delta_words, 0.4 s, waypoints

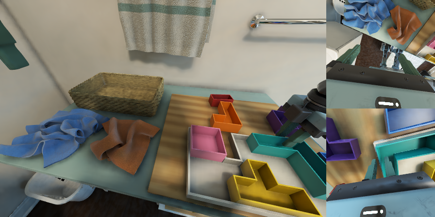R 366 276 196, 0 100 0, -19 0 -98, 22. L -264 41 157, 0 100 0, 100 0 0, 110. Base. Camera 327, 0 63 78, 100 0 0

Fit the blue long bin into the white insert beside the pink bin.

R right 19 up 38 near 12 tipaway 0
